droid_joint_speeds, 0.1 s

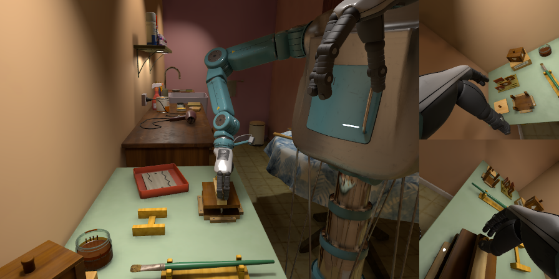R joints 75 50 -126 109 14 -22 61, 364 -178 889, 0 -1 -100, 64 77 -1, 19, tips 15 30 124, 24 64 125, 6 64 125. L joints 68 51 -39 124 60 -106 53, 445 247 1254, 0 0 -100, -100 0 0, 96, tips 15 12 123, 21 -106 124, 4 -106 125. Torso joints 452. Base. Camera 766 469 1279, -46 -85 -28, -88 47 1

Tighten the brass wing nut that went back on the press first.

[-0.76, -0.08, 0.73, 0.30, -0.51, -1.58, 1.43, 0.80, 0.000, 0.000, 0.000, 0.000, 0.000, 0.000, 0.000, 0.000, 0.000, -0.02, 0.01, -0.01, -0.03, -0.01, 0.03, -0.02, 0.00, 0.000, 0.000, 0.000, 0.000, 0.000, 0.000, 0.000, 0.000, 0.000, 0.003, 0.000, 0.000, 0.00]
